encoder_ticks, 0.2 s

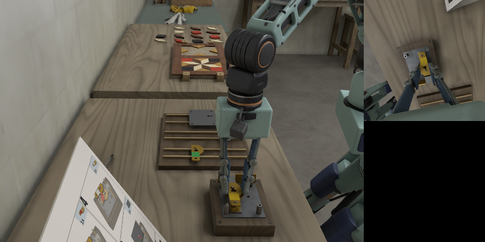R joints -44 37 9 85 -7 58 132, 388 431 71, 1 0 -100, 97 22 1, 28. Torso joints 347. Base. Camera 376 1044 520, 18 -87 -46, -98 -21 1
1547,2473,2154,3018,1969,2703,3553,28,347,0,0,2048

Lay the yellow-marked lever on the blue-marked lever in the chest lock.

1546,2474,2154,3019,1968,2700,3553,18,347,0,0,2048
